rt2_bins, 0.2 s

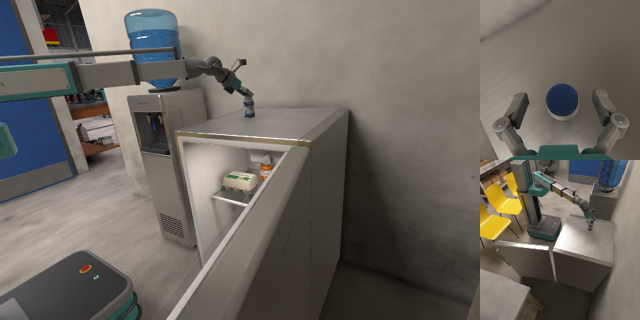R 826 -512 944, 63 -42 -65, -56 -83 -1, 70. Camera -59 -1059 1036, 77 54 -34, 55 -83 -10

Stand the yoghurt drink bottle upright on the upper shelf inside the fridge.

0 128 128 113 128 128 128 1
